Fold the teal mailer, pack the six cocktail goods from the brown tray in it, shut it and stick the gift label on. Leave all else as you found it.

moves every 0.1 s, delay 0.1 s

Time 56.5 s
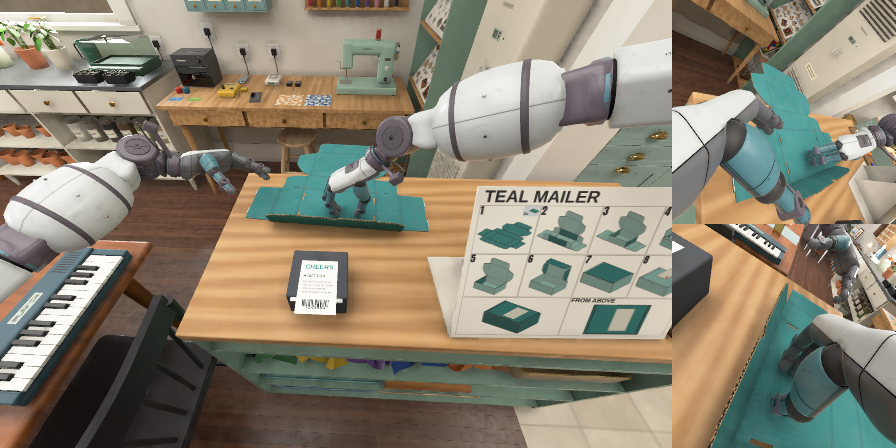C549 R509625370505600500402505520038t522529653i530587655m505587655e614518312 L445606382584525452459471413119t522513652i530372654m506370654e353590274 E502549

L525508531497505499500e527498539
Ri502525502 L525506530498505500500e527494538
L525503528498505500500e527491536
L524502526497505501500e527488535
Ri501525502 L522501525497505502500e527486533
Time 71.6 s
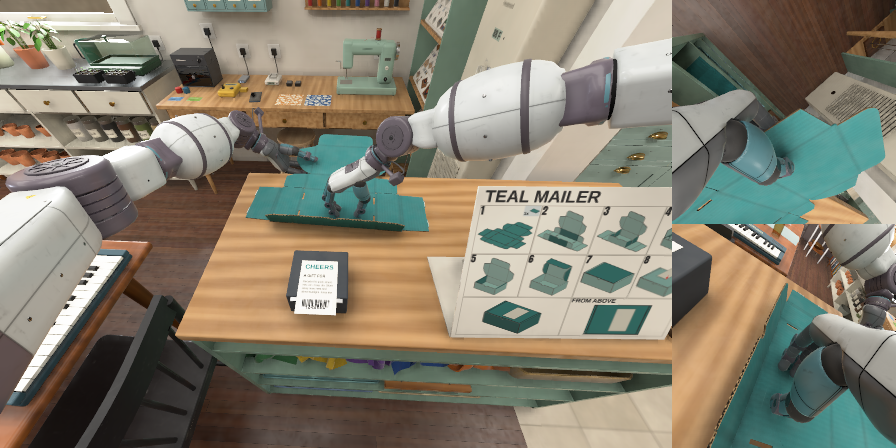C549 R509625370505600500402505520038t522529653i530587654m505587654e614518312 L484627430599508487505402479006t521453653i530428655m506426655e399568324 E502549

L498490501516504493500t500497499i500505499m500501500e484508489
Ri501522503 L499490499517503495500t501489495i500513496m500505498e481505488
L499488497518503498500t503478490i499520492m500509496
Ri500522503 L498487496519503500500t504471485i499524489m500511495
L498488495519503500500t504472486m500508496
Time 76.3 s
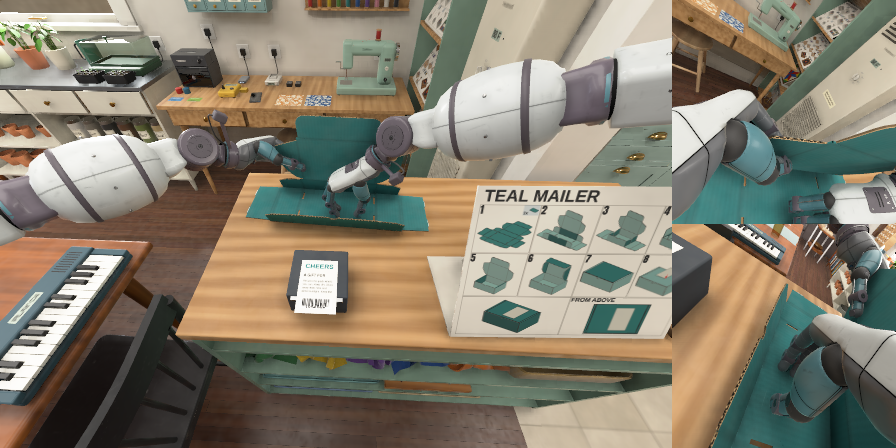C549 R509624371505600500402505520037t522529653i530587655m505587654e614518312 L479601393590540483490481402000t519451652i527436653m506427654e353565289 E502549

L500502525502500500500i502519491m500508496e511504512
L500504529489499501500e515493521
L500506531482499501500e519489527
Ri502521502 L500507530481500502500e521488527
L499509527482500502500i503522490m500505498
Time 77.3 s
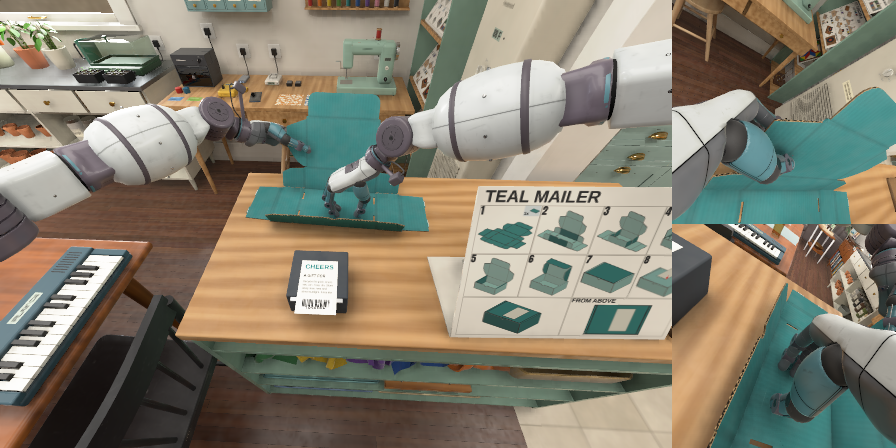C549 R509625370505600500402505520038t522529653i530587654m505587654e614518312 L481604414589535470490450414000t523450653i536434654m506431653e371564308 E502549

L499505515491500501500t500492497i497505498m500501500
Lt500501500i501500500m500499500
Li501499500
Lt502500500i501499500m500499500
Lt501500500m500499500
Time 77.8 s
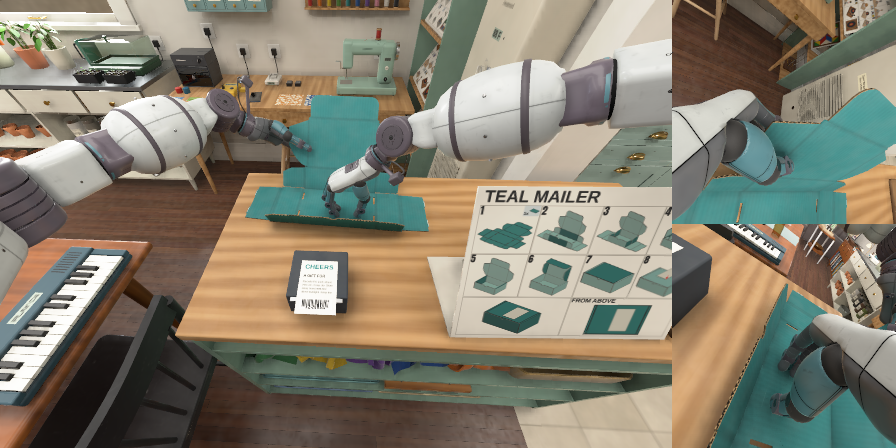C549 R509624370505600500402504520037t522529653i530587655m505587654e614518312 L481605418588532466491440421001t522453653i536432654m506430653e378563313 E502549

Ri501522502 Lt501503500i500497500m500497500
Lt500509500i500492500m500492501
Lt499512500i497487500m500488501
Lt499512500i498488500m500487501
Lt499508500i496492500m500492501
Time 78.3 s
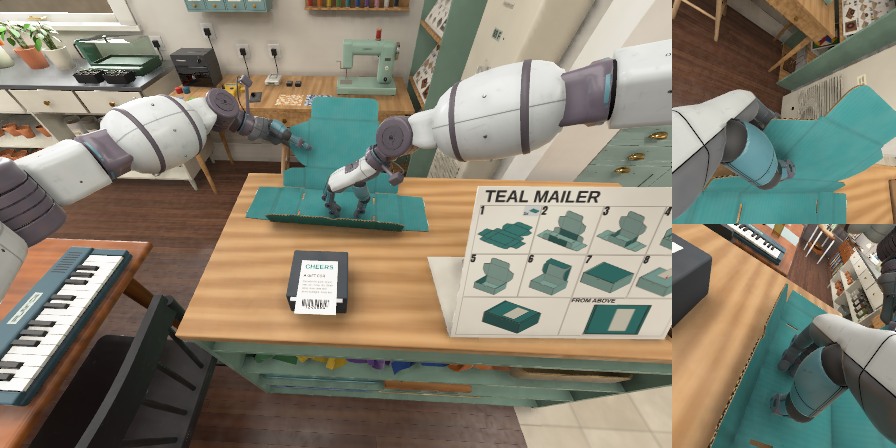C549 R509624370505600500402504520037t522529653i530587655m505587654e614518312 L481605419588532466491440421016t523460653i535424654m506422654e378563313 E502549

Li496497500m500497500
Lm500501500
Ri501522501
L497504504
L483502507e496496498
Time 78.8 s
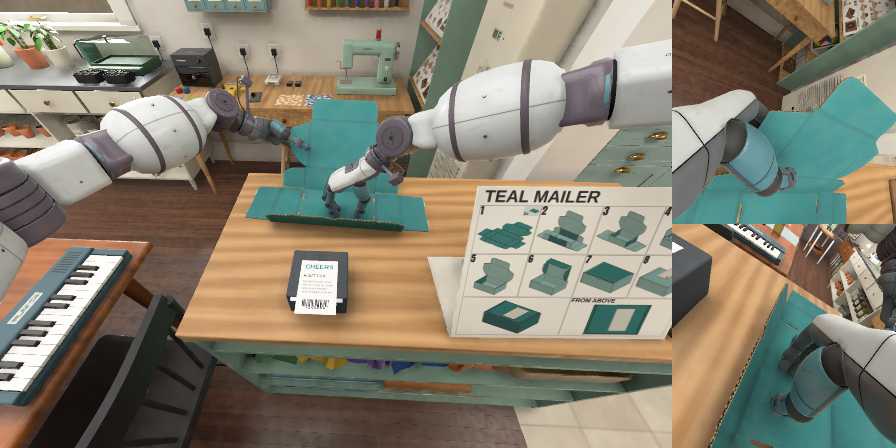C549 R509624370505600500402504520037t522529653i530587655m505587654e614518312 L481605418588532466491440421031t522468653i530416654m506416654e378563313 E502549

L468499510498500500500e494494496
L459497512e495496497
L459498513498500500500e497498498
L460498513e498497499
Ri501521503 L463499512498500500500e500497500
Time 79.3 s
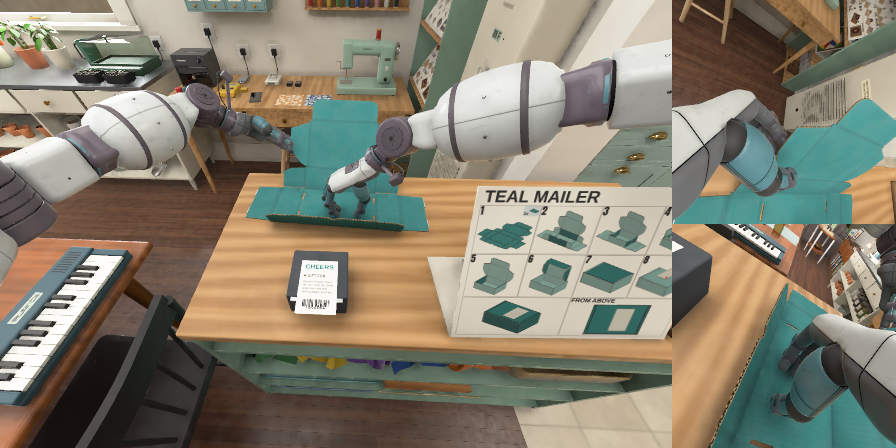C549 R509625370505600500402505520038t522529653i530587654m505587654e615518312 L466604422588532466492438422031t522468653i530416654m506416654e376561312 E502549

Rm501500500 L476500509e501499501
Le501501501
L500503503
hold
Rm499500500
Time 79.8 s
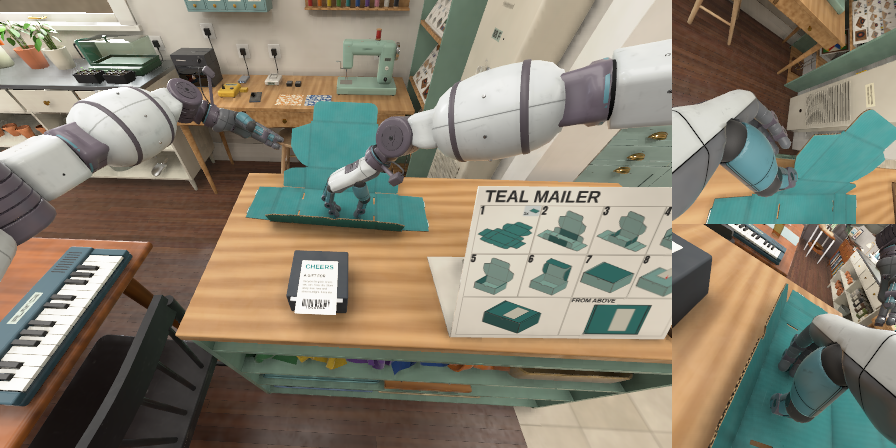C549 R509625370505600500402505520037t522529653i530587654m506587654e614518312 L456602425588531465492437423031t522468653i530416654m506416654e376561312 E502549

hold
L499508502503501501500t500497500i500502500m500503500
L497517499509502502500t500496500i500504500m500504500
L496523495512502504500t500496500m500504500
L495526494514502504500t500496500i500504500m500504500
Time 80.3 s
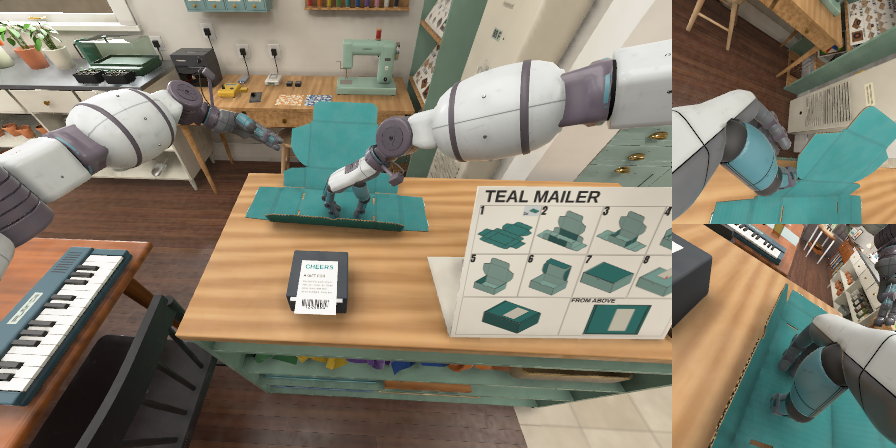C549 R508625370504600500402504520038t522529653i530587654m505587654e614518312 L456605424587535466491442419027t522466653i530418654m506418654e374562311 E502549

L496524495514502504500i500504500m500504500e485509485
L496526495514502504500t499497500i500504500m500504500e487509486
L498523495514502504500t499497500i500504500m500504500
L501522495514502504500t500497500i500504500m500504500
L506518496511502503500t500496500i500504500m500504500
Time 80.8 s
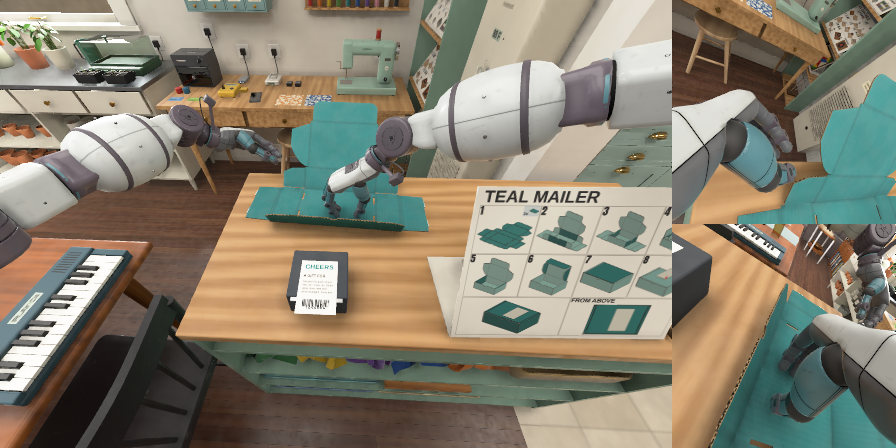C549 R509625370505600500402504520037t522529653i530587655m505587654e614518312 L454617420583550473491465407016t521461653i530424654m506424654e367568303 E502549

L512513497t500496500i500504500m500504500
L519510498t500496500i500504500m500504500
L523508499t500496500i500505500m500504500
L520501493503500501500t500496500i500505500m500505500e495493498
L510493481510501505500t500497500i500505500m500505500e480486485
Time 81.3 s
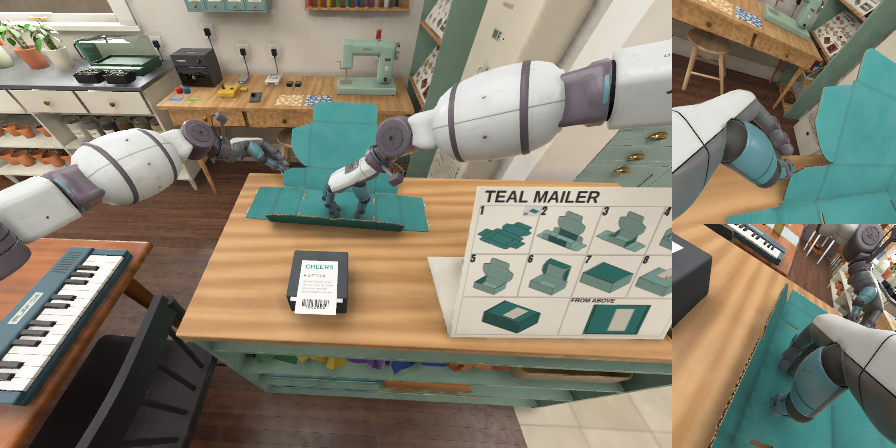C549 R509625370505600500402504520037t522529653i530587655m505587654e614518312 L461622417581554477490474404004t522455653i530430655m506431654e366571301 E502549

L502490474514501507500t500497500i500504500e473484478
L502492477512501507500t500498501
R501523499 L504496483510501506500t500499500
L505497486509501506500t500493498i499507498m500503499
L506499487509501507500t502481493i499515494m501507497
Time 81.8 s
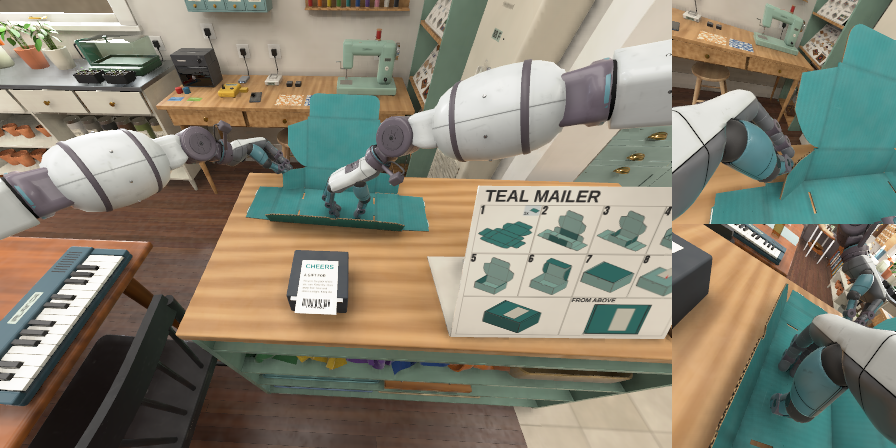C549 R509624370505600500402505520037t522529653i530587655m505587654e615518312 L464617406574566489491494401000t522450653i530434655m506435654e356563294 E502549

L509498488510500507500t504471487i499522490m501510495
L512498488511500508500t505469485i499523489m501509495
L514498488512500508500t505471487i499522490
L516499491511499508500t506470486i500524489m501509496
L518501495508499509500t505472486i499522489m501507496
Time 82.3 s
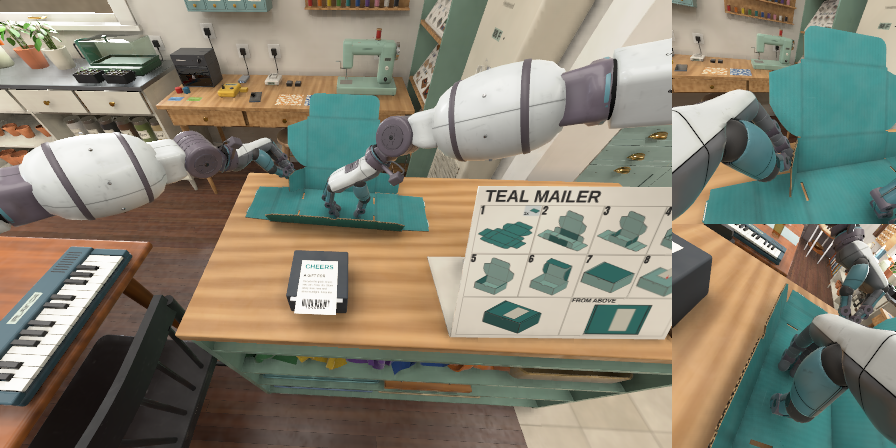C549 R509624370505600500402505520037t522529653i530587655m505587654e614518312 L469615398565576504490513401000t520446652i530436655m506439653e352558290 E502549

L519501498507498509500t504476489i498519491m500506497
L520502499506498509500t504477490i498518492m500505497
L522505502505498509500t505473487i500521490m500506496
L526507509504497510500t506475489i503520491m501506497e520509521
Ri502521502 L527511516503497510500t506474488
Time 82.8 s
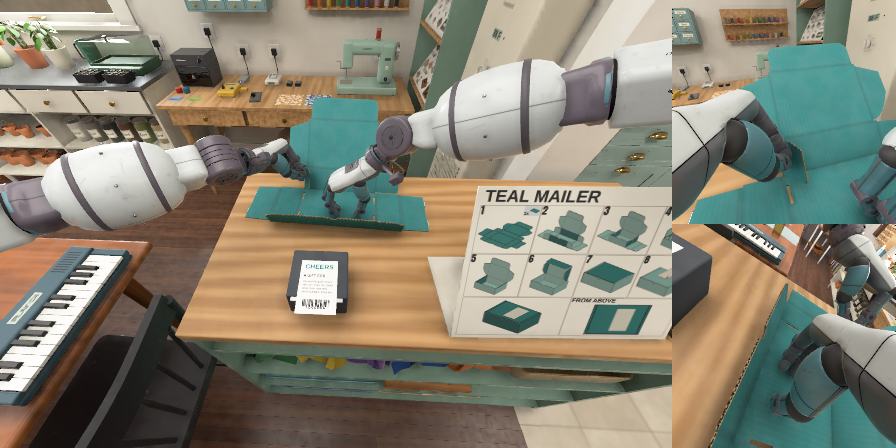C549 R509624370505600500402505520038t522529653i530587655m505587654e614518312 L478614396552584517490525404000t519447652i526435655m506439653e355565292 E502549

L524513521502498509500t506472487i502522490m501507496
L516515520499498507500i503522490
L509514517497499504500
L503510512497500501500t505471486i500522489
L500506507498500500500
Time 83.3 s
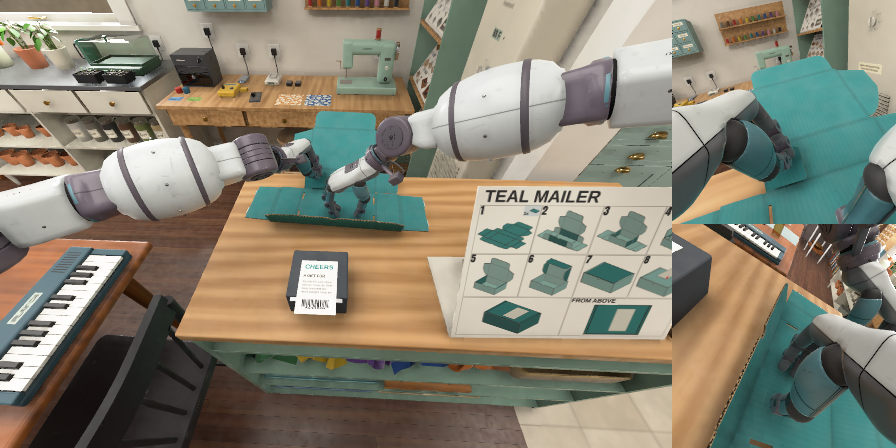C549 R508624370505600500402505520038t522529653i530587655m505587654e614518312 L488619403540590520490526404000t521446652i531436655m507439653e367568303 E502549

Ri501521502 Lt505471486i498522489m500508496
L500503503
hold
L495499497500500498500t505473487i499522490m501507496
Ri501521502 L487491487501501496500t505474488i499521491m501506497
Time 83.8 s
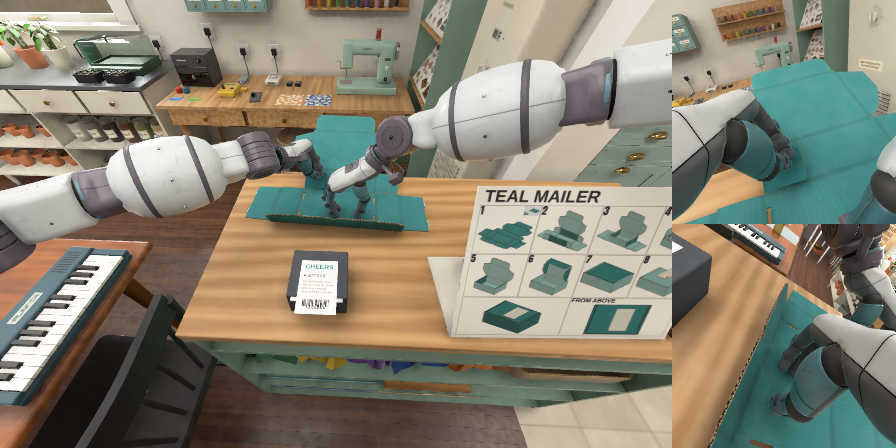C549 R509624370505600500402505520038t522529653i530587655m505587654e614518312 L489620404540590518490524403000t520446652i530436654m506440653e368568304 E502549

L477487482501502493500i499521490e472492474
Ri500520502 L469489484500503490500t505475489i498520491e468489469
L468495492497503489500t504477489i499519491m501505497
L473501501493502491500
L478503507491502493500t506476489m501506497
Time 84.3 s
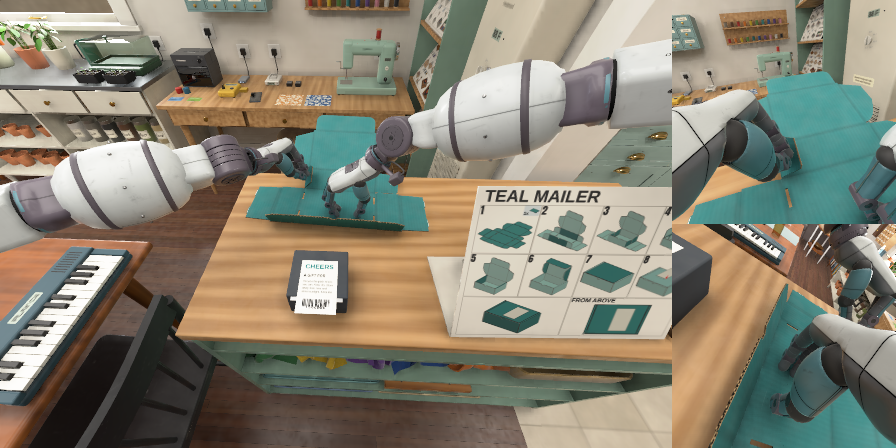C549 R509624370505600500402505520037t522529653i529587655m505587654e615518312 L478614397552584517490526404000t519446652i526435655m506439653e355564292 E502549

L480503510490502493500t507470486i504523489m500508496
L477502501493501493500
L472502485497501493500e480489475
L469504472500501493500t506473487i501521490m501506496e474492463
L469503468501501492500t506474489m502506497e474493459
